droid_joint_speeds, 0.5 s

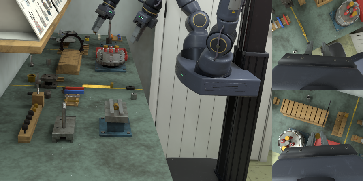R joints 3 29 18 95 -38 36 11, 583 -144 155, 47 17 -87, 35 -94 1, 20. L joints -27 0 -29 114 -7 45 -33, 428 237 195, 36 -22 -91, -51 -86 1, 30. Torso joints 504. Base. Camera 607 1759 507, -12 -94 -33, -99 11 7

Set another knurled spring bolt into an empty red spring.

[-0.25, -0.02, 0.14, 0.26, -0.02, -0.06, -0.03, 1.00, 0.00, 0.00, 0.00, 0.00, 0.00, 0.00, 0.00, 0.73, 0.000, 0.000, 0.000, 0.000]
